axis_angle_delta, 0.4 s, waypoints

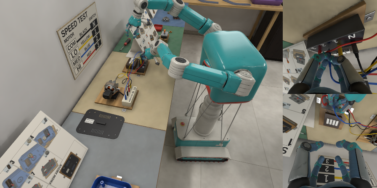R 632 -201 266, 32 -2 -95, 66 72 20, 46, tips 0 -30 123, 30 0 123, 0 29 123, -30 0 123. L 550 -183 87, 55 -43 -72, 11 89 -44, 0, tips 0 0 121, 7 0 123, 0 -13 122, -12 0 121. Base. Camera 529 920 823, 2 -70 -71, -100 -3 -1

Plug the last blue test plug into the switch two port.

right position: 0.0 0.0 0.0; thumb: 0.0 0.0 0.0; index: 0.0 0.0 0.0; middle: 0.0 0.0 0.0; ring: 0.0 0.0 0.0
left position: 0.2 -0.2 -0.4; rotation: 0.62 0.52 -0.59 0.1; thumb: 0.0 -1.2 -0.8; index: -2.3 0.0 -1.6; middle: 0.2 2.0 -1.3; ring: 1.9 0.0 -1.2
base: 0.0 0.0 0.0
